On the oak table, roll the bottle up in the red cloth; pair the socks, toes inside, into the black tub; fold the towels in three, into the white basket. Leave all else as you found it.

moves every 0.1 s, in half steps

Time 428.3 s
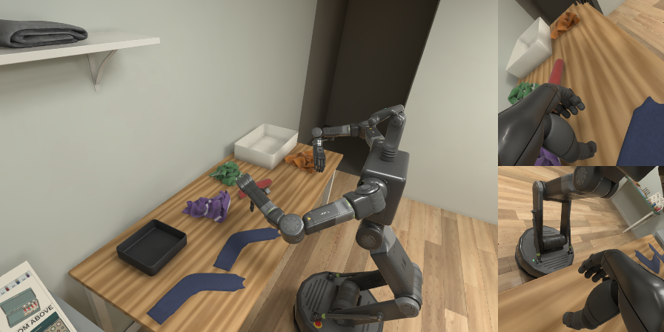C530 R627735660499600498515499401067t515505625i521588626m504587626r488586622l472588609e689666662 L520729546500600500459500409054t515488624i521419625m504418625r487418622l472416610e553693465

R534510505504474498500t500503500i500497500m500495500r500496500l500496500
R530508503502478498500t500503500i500497500
R520504502502486498500t500503500i500497500
Rt500503500i500497500
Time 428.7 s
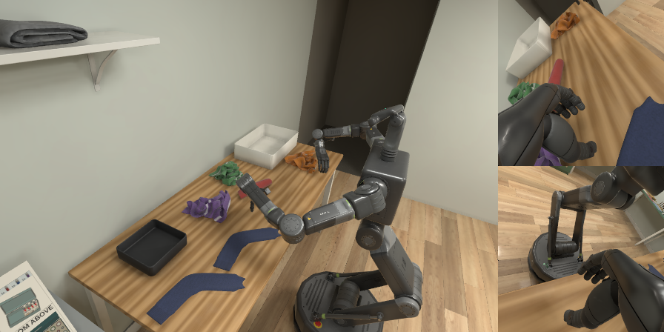C530 R632737661500600500527500404060t515509625i521585626m504583626r488583622l472585609e691666662 L520729546500600500459500409054t515488624i521419625m504418625r487418622l472416610e553693465

Rt500500499i500501500
Rt501511499i500495499m500496499
Rt500500499i500500499m500500499
Rt500501500i500498500m500501500
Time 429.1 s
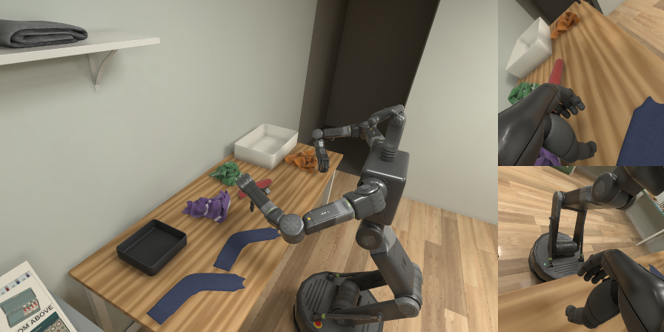C530 R632737661500600500527500404053t515514624i521582625m504581625r488583622l472585609e690666662 L520729546500600500459500409054t515488624i521419625m504418625r487418622l472416610e553693465

Ri500501500
R500498496
R500498494
hold
hold
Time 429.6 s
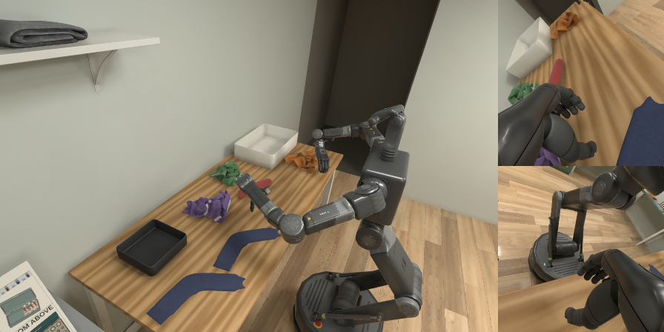C530 R632737661500600500527500404056t515512624i521582625m504583625r488583622l472585609e690666662 L520729546500600500459500409054t515488624i521419625m504418625r487418622l472416610e553693465

hold
hold
B500504500
B501510500
B502518500
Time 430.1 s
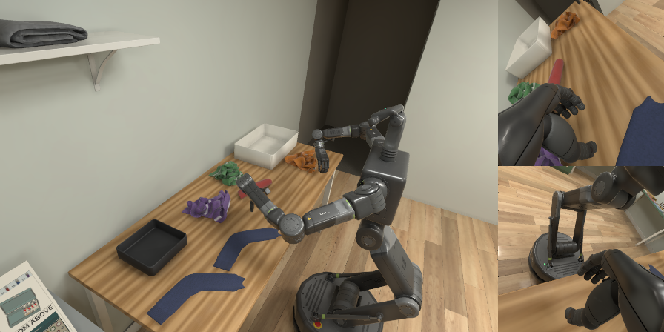C530 R632737660500600500527500404056t515512624i521582625m504583625r488583622l472585609e690666660 L519729545500600499459499409054t515488624i521419625m504418625r487418622l472416610e552693464

L498500492502500500500 B502525499
B503532499
B504538499
B504544500
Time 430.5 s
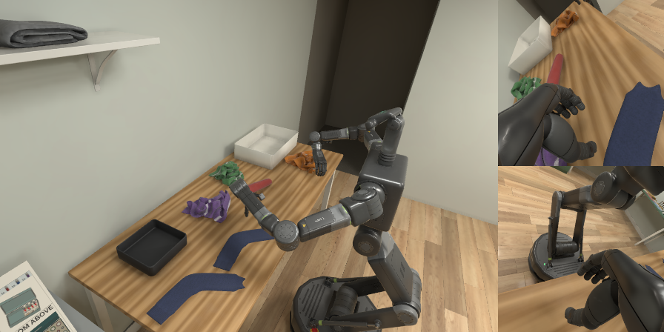C530 R624737649500600500527500404056t515512624i521582625m504583625r488583622l472585609e683666650 L512729534500600500459500409054t515488624i521419625m504418625r487418622l472416610e545694453

B504550499
B505555499
B506560499
B506563499
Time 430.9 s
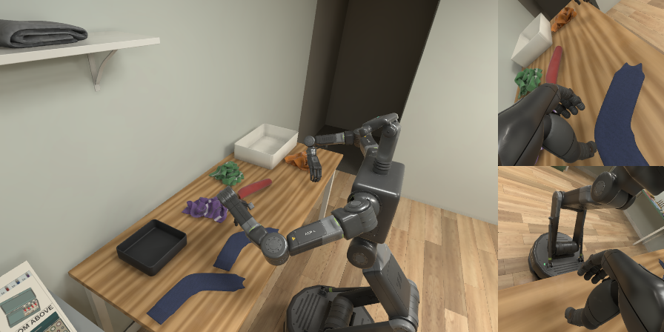C530 R612737630500600500527500404056t515512624i521582625m504583625r488583622l472585609e670666631 L500729515500600500459500409054t515488624i521419625m504418625r487418622l472416610e532694435

B506566498
B506570498
R502498498 B507573499
B507573499
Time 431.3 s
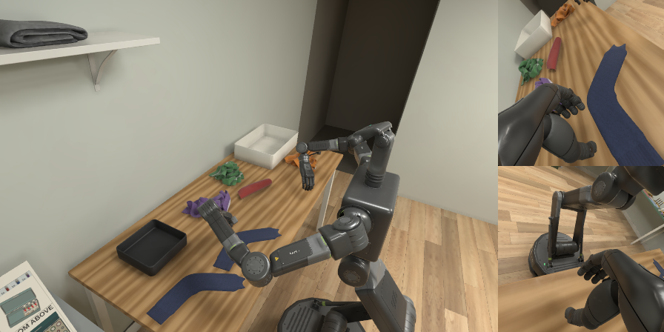C530 R599737610500600500526500404056t515512624i521582625m504583625r488583622l472585609e655666606 L486729495500600500458500409054t515488624i521419625m504418625r487418622l472416610e516694411

B507574499
B507574498
B507573498
B506571499
